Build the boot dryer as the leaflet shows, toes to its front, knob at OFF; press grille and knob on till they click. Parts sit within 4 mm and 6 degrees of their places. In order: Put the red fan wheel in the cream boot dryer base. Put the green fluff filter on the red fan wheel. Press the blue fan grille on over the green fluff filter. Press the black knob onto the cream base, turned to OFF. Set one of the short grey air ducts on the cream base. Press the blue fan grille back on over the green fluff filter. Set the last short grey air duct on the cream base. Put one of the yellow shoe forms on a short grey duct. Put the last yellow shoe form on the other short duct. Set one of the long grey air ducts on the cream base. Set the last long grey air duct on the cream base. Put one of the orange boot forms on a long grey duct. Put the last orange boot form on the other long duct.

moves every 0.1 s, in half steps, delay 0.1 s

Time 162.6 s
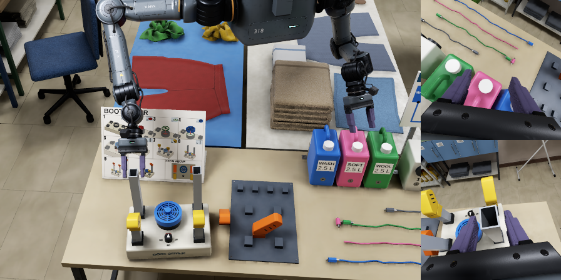C545 R437821525505564424400501494051e415724630 L643815581521579442406500467071e643798695

hold
hold
hold
hold
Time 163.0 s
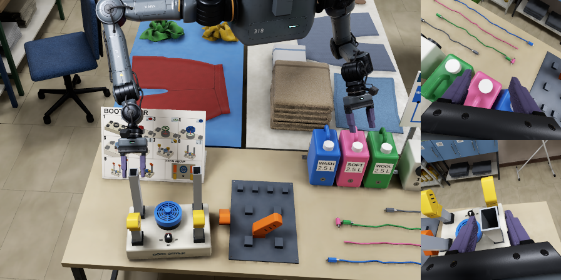C545 R437821525505565424400501494052e415724630 L643815581521579442406500467071e643798695

hold
R499484521
R497466540
R494454555
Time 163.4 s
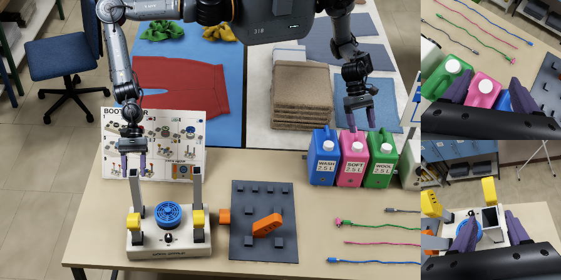C545 R437818528505564424400501494052e415722636 L643815580521579442406500467071e642798695

R502442558
R526442542503500499500
R556450520505500499519
R582470503507502500500
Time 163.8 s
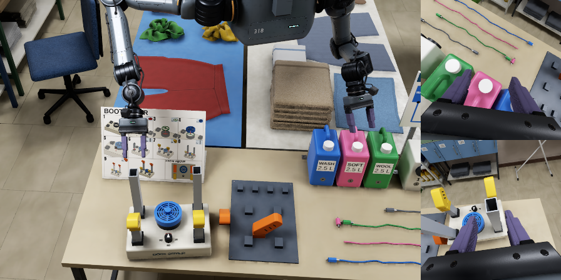C545 R439808538505565424400501495052e416717649 L643815581521579442406500467071e642798695

R598488497506502501500e494510464
R606498495506502501500e492520444
R606500495505502499500e494520429 Le503498502
R606502495505502499500e496518414
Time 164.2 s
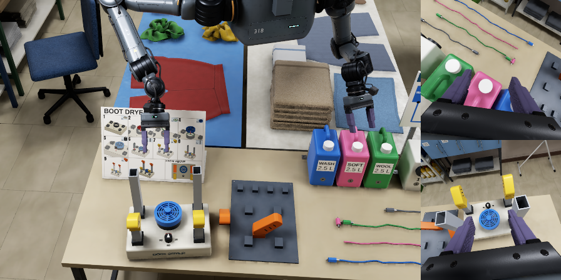C545 R460804538503569428400500496070e415719642 L643815581521579442406500467071e644798695

R605502496507500500500e504520402
R606500495507500500500e513522386 Le500500500
R608502496507502500500
R605502496506502501500
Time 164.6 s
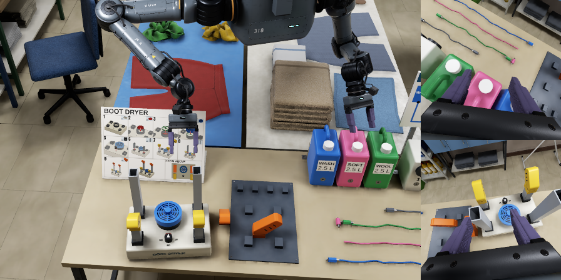C545 R483804537503572431400501497071e417723621 L643815581521579442406501467071e644798696

R604504495506502501500
R599518495507502500500
R590538494507502500500e607518355
R565568497506504501500e587528403 Le497500501
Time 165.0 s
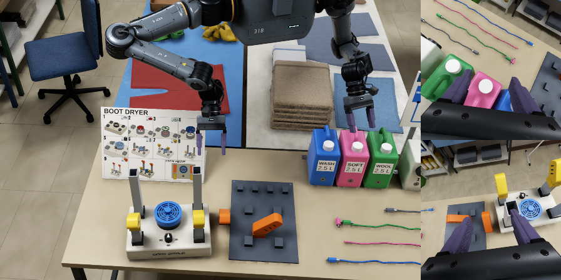C545 R506806537502575434400501498071e431728587 L643815581521579442406501467071e643798695

R536592499506504501500e551540454
R518606504e521540489
R503608502503500499500e509532501
R496606502503500499500
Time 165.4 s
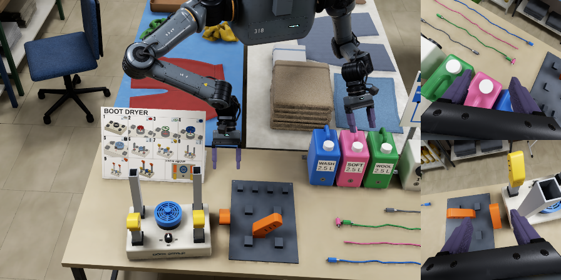C545 R517824536500578437400500500071e445735573 L644815581521579442406501467071e644798695

R497604501
R498602499
R498596499e530546493
R497578501e520548503
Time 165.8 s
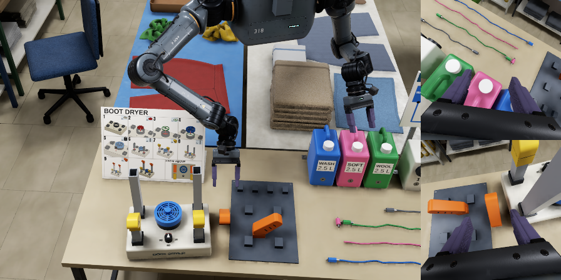C545 R517847536500578438400500500071e451743570 L643815581521579442406501467071e643798695

R496558502e512540507 Le498500499
R496530500e505522508
Le504498500
hold
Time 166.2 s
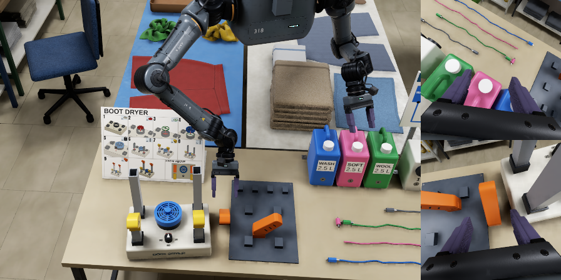C545 R516860537500578438400500500071e454751571 L643815581521579442406500467071e644797695

hold
hold
hold
R499528486
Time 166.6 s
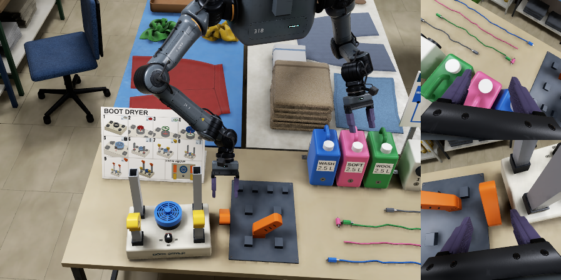C545 R516860537501578438400501500071e454751571 L643815581521579442406500467071e643798695

R497556470
R499568467499500502500
R500566469
R500554481
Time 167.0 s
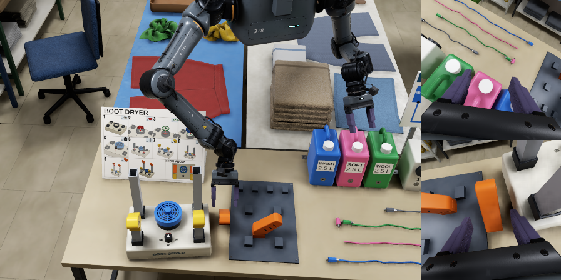C545 R516870531500578438400500500071e459757570 L643815581521579442406501467071e643798695

R500538493
R498520499
hold
hold
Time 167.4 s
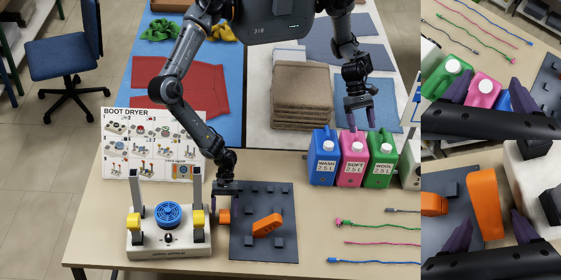C545 R516879529500578438400500500071e465762570 L643815581521579442406501467071e643798695

R500500500500500500460
R500500500500502500460
R500500500500500500460
R500500500500500500500
hold
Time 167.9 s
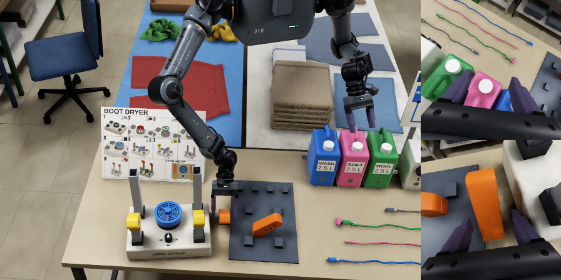C545 R516879529500578438400500500071e465762570 L643815581521579442406500467071e643798695

R500500500500500500460
R500500500500500500460
R500500500500500500463
hold
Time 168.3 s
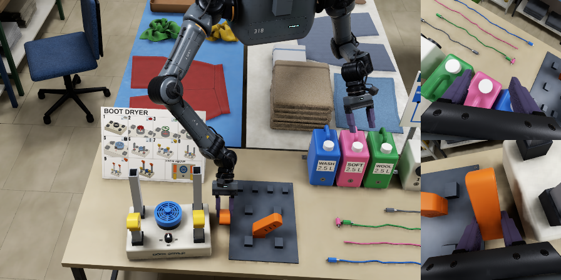C545 R516879529500578437400500500037e465762570 L643815581521579442406500467071e643798695

hold
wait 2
R500472500
R500440500
R497416498e457448497
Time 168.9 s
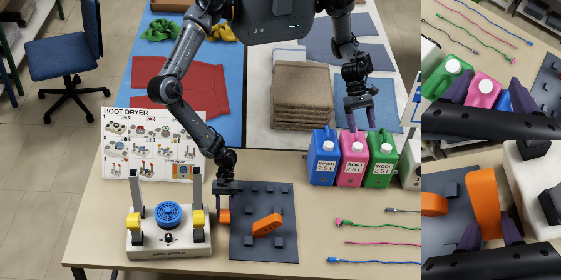C545 R516875529500578437400500500037e461758570 L643815581521579442406500467071e643798695

R497406498500498500500
R497402498
R497402498500498500500
R497402498500498500500
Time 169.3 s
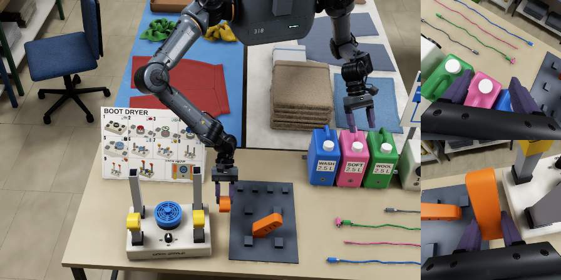C545 R516854529501578438400500499037e450746572 L643815581521579442406500467071e642798695

R497400498500498500500
R497400498500498500500e465456516
R497402498500498500500e474458512
R495402497500498500500e481462512
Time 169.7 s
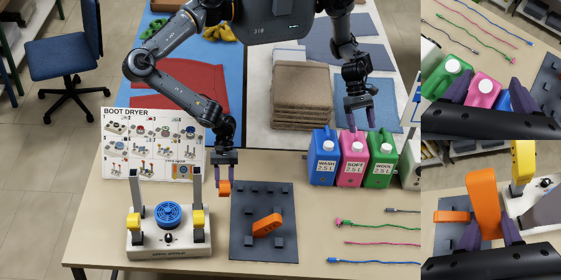C545 R515834528502578437400501497037e443739576 L643815581521579442406500467071e642798695

R490404497502498501500
R483404494502498501500
R476406490
R460418485499498502500
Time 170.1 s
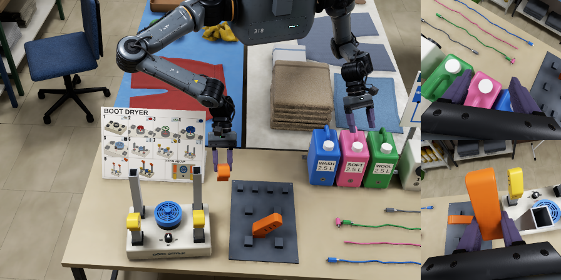C545 R513812528504578438400501495037e438731579 L643815581521579442406500467071e643798695

R440434480
R426464476500498500500
R422492474
R441512481
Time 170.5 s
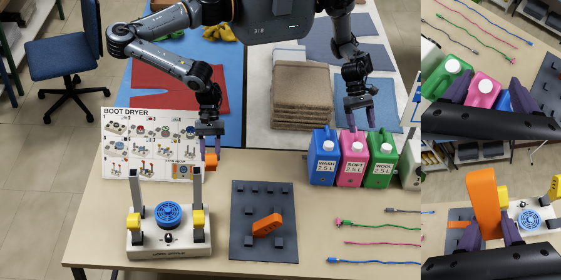C545 R501798524504578437400500494037e428725591 L643815581521579442406500467071e643798695

R467522489
R485516493
R497504498
hold
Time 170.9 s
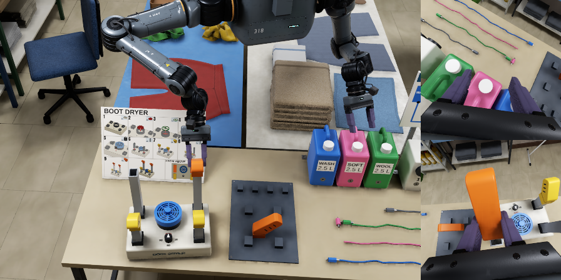C545 R492802520504578437400500493037e424725598 L643815581521579442406500467071e643798695

hold
R500504512500498500500
R500506523501498498500
R499508528501498498500
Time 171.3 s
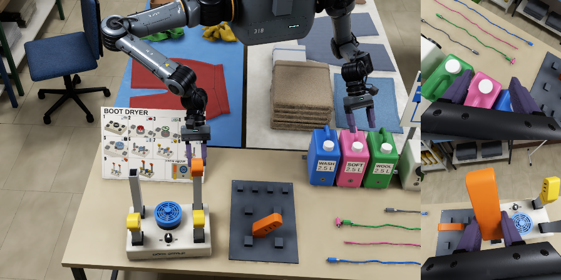C545 R492802522505578438400500492037e424725599 L643815581521579442406500467071e643798695

R500508523
R499510513
R500514504
R500516500
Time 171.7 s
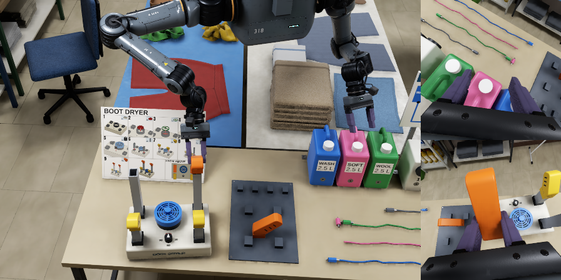C545 R492804526506578438400501492037e422725602 L643815581521579442406500467071e643798695

R500516500
hold
R500502500
hold
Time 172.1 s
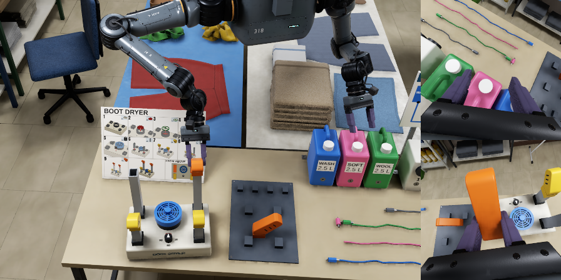C545 R492807526506578438400501492037e422726602 L643815581521579442406500467071e643798695

hold
R500510500
R500518500
R500520500
R500516500
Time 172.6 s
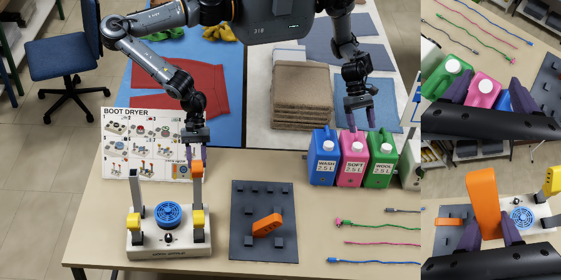C545 R492810526506578438400501492037e423726601 L643815581521579442406500467071e643798695

R500510500
hold
hold
R501502503500500500516
R502500501500500500522
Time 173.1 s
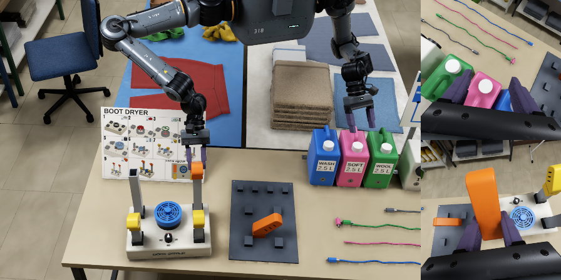C545 R491811526506578438400501492037e423727601 L643815581521579442406500467071e643798695

R500500500
R500500500
hold
hold
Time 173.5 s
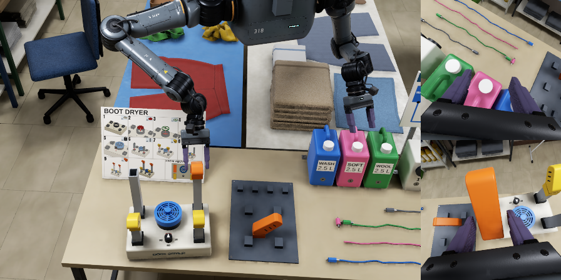C545 R491811526506578438400501492059e423727601 L643815581521579442406500467071e643798695

hold
R499478513
R499454528500498500500
R504438535503492499500
R517430529504486500500
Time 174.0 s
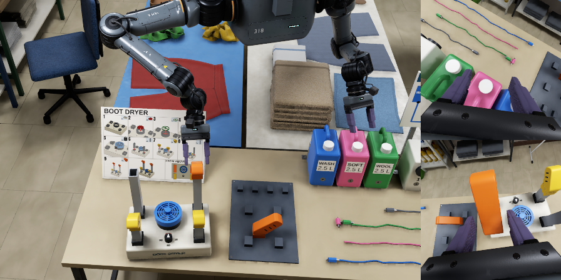C545 R491806529506578438400501491059e421725604 L643815581521579442406500467071e643798695

R544442505506476501500
R571460480506468501511
R586478466506466501500e533496422
R588490463505464503500
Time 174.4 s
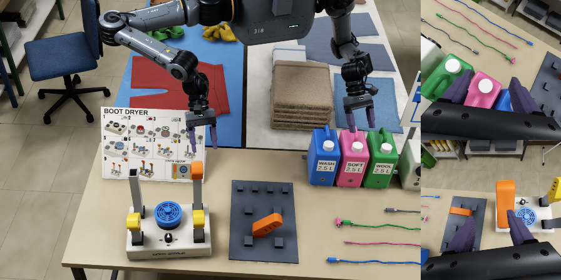C545 R501794531516580443403501474059e422723602 L643815581521579442406500467071e643798695

R588496463507464504500
R586504466508464502500
R584514467505464503500
R580528469505464503500
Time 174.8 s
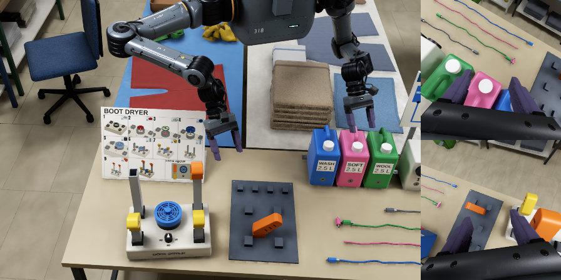C545 R520793523529584453414501449070e433723584 L643815581521579442406501467071e644798695

R573546472505464503500
R561562476504464505500e551516451
R547576484504466505500e545520462
R535582489504466505500e543526468
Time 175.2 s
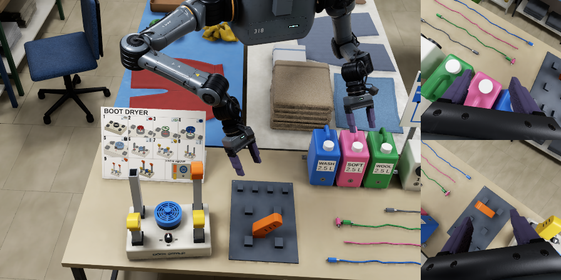C545 R538805517538587467434500425070e447727569 L643815581521579442406501467071e644798695

R524590496504464505500
R515592498503464507500
R510592499501464505500
R509592501501466505500
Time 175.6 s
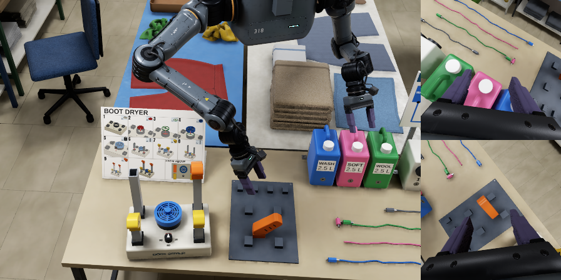C545 R543822515541589480454501411070e455733565 L643815581521579442406500467071e643798695

R506592501501466505500
R509592501500464507500
R507590500500466507500
R507584500501468505500
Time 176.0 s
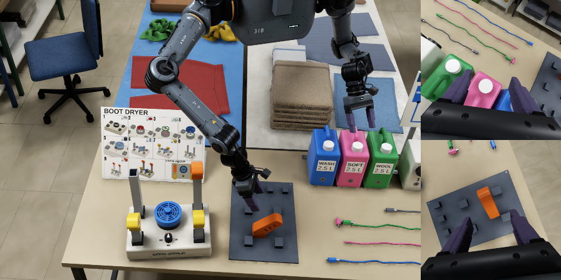C545 R545842516540591492480500402070e465741561 L643815581521579442406501467071e643798695

R504568500500476504500
R502550501500484504500
R500526500501492503500
R501506498
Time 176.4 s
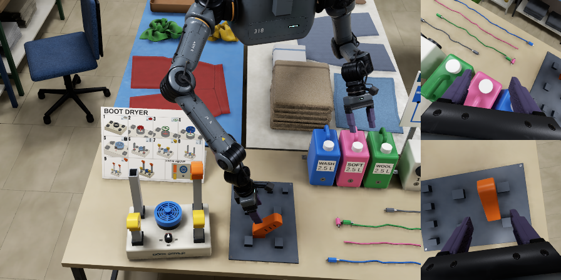C545 R546858516538593500499501400070e477748558 L643815581521579442406501467071e643798695

hold
hold
R507528500
R513558498497500501500
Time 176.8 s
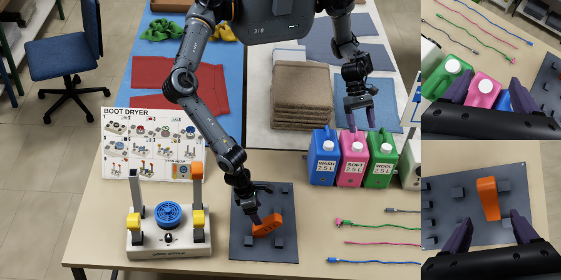C545 R546859516538593501500501400070e478748558 L643815581521579442406500467071e643798695

R515570502
R513566498
R507554497
R503538499
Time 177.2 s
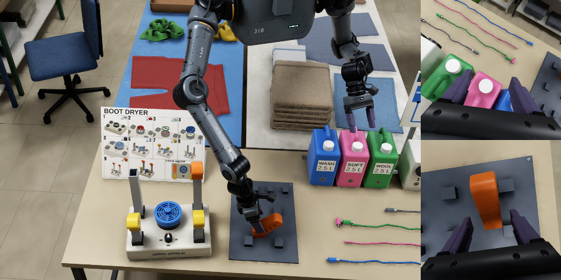C545 R549872515537593500500500400070e488757560 L643815581521579442406500467071e643798695

R500518500
hold
hold
R500500500500500500460
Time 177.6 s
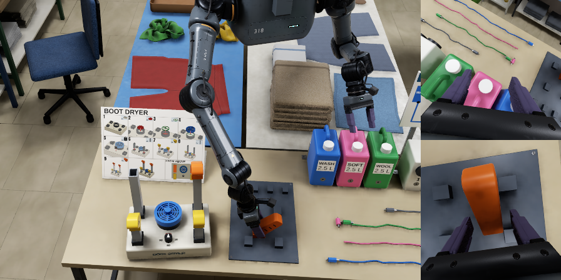C545 R549878515537593500500499400070e491761561 L643815581521579442406500467071e643798695

R500500500500500500460
R500500500500500500460
hold
R500500500500500500460
R500500500500500500460
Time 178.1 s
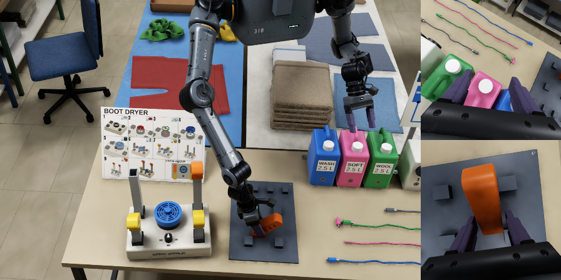C545 R549878515537593500500499400039e491761561 L643815581521579442406500467071e643798695

R500500500500500500490
R500500500500500500490
R500500500500500500490
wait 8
R500488500
R500476500
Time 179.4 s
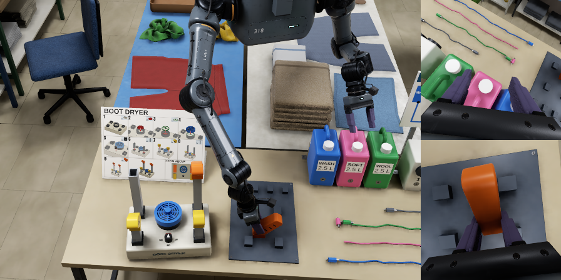C545 R549877515537593500500499400037e491761561 L643815581521579442406500467071e643798695

R498464499
R500454500500502500500
R498440503500506500500
R495428509500510500500
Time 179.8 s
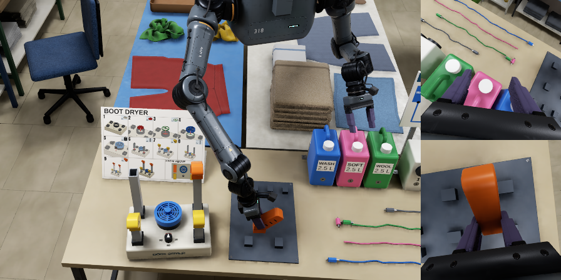C545 R549868516537593499499499400037e486756559 L643815581521579442406500467071e643798695

R492412514502518501500
R490400520502524501500e432444503
R488396523501526498500e432440508
R487398525501528498500e435448514
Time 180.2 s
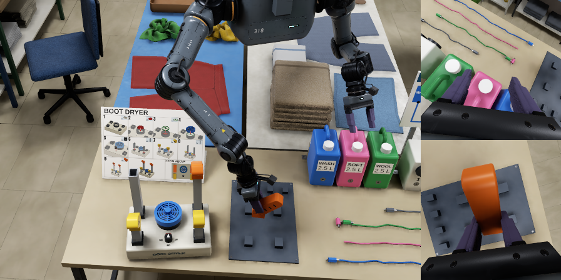C545 R547848519536593493484499401037e472745559 L643815581521579442406500467071e643798695

R487398525500528500500 Le500500500
R488398523500528500500
R487398525501528498500
R483400525502528501500
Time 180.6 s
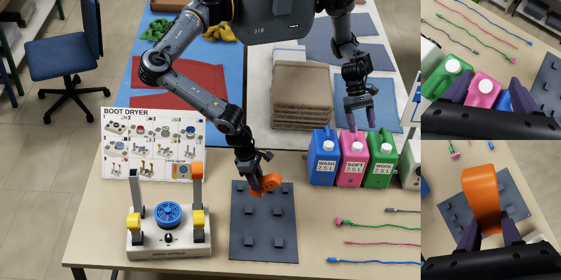C545 R544822525535592484460499408037e456731564 L643815581521579442406500467071e643798695

R474402524502528501500
R464404525500528500500
R447414526500528500500
R432426527502530501500
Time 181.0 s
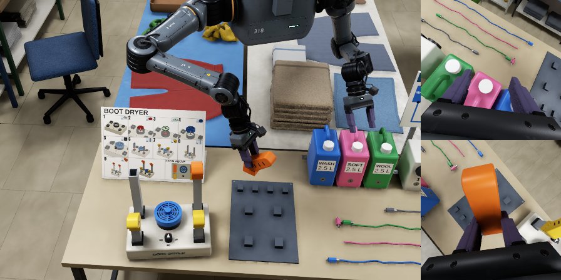C545 R537804530531592477444498417037e449725568 L643815581521579442406500467071e643798695

R417444524503530499500
R406460520501528498500
R397474519500528500500
R394486517502528501500
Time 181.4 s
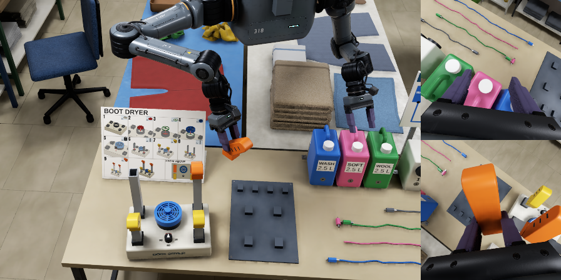C545 R518792535526592471427499432037e435720581 L643815581521579442406500467071e643798695

R393496514502528501500
R391500513500528500500
R389500512500528500500
R391502511500528500500
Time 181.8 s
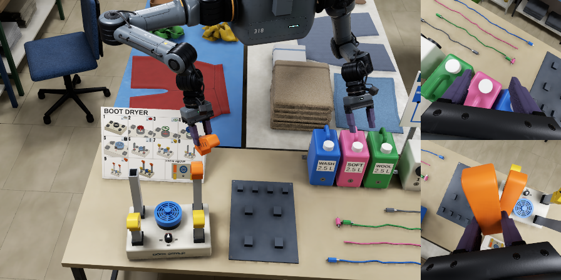C545 R494791538519592467414499450037e423721601 L643815581521579442406500467071e643798695

R391502506499528502500
R391504499499530502500e484508572
R392508488500530500500e490512555 Le500500500
R396512474500528500500e494508534
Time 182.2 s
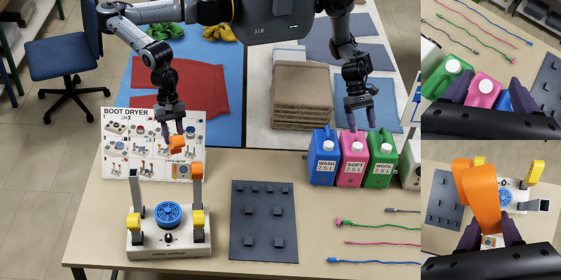C545 R469792539511592463405499470037e417722619 L643815581521579442406500467071e642799695

R410522455500528500500e502502501
R427530444499526502500
R452532452499520502500
R473534472499512502500
